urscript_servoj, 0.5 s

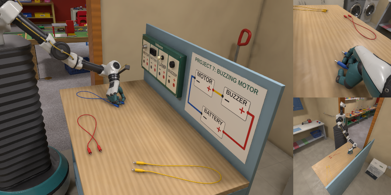R joints 36 15 28 -31 -84 163, 434 -532 817, 21 -45 -87, -91 -42 0, 9, tips 18 30 106, 18 64 108, 6 43 74, -10 40 66, -22 39 60. Torso joints 445. Base. Camera -304 -1464 1464, 63 63 -45, 72 -69 5
servoj([0.6254, 0.2585, 0.4840, -0.5367, -1.4673, 2.8485])
rq_move(232)
set_thumb([0.018, 0.030, 0.106])
set_index([0.018, 0.064, 0.108])
set_middle([0.006, 0.043, 0.074])
set_ring([-0.010, 0.040, 0.066])
set_little([-0.022, 0.039, 0.060])
set_torso([0.445])
set_base([0.000, 0.000, 0.0000])

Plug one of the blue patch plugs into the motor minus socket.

servoj([0.6258, 0.2586, 0.4814, -0.5365, -1.4651, 2.8500])
rq_move(255)
set_thumb([0.017, 0.035, 0.106])
set_index([0.019, 0.055, 0.108])
set_middle([0.006, 0.043, 0.075])
set_ring([-0.010, 0.040, 0.067])
set_little([-0.021, 0.039, 0.059])
